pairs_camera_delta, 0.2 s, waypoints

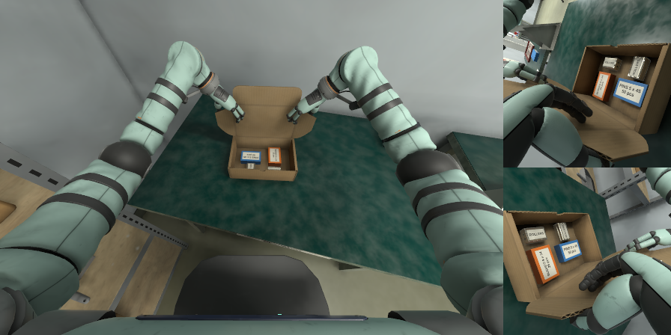R 169 -165 577, 2 27 96, -96 26 -5, 28, tips 12 24 103, 18 59 104, 4 69 105. L -76 -177 584, 1 27 96, -93 -35 11, 50, tips 12 -8 104, 18 -70 105, 4 -71 105. Base. Head 0 49. Camera 1346, 0 -55 -83

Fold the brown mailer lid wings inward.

R: position x=-1 y=+2 z=-2 rotation rx=+0.5 ry=+2.3 rz=+8.6 grip=+25 thumb thumb_x=+1 thumb_y=-19 thumb_z=+1 index index_x=+0 index_y=+12 index_z=+1 middle middle_x=-1 middle_y=+2 middle_z=+0 | L: position x=+1 y=+2 z=-2 rotation rx=+0.0 ry=-2.1 rz=-8.5 grip=-1 thumb thumb_x=+1 thumb_y=+0 thumb_z=+0 index index_x=+0 index_y=+0 index_z=+0 middle middle_x=-1 middle_y=+0 middle_z=+0 | base forward=+0 left=+0 turn_left=+0.0
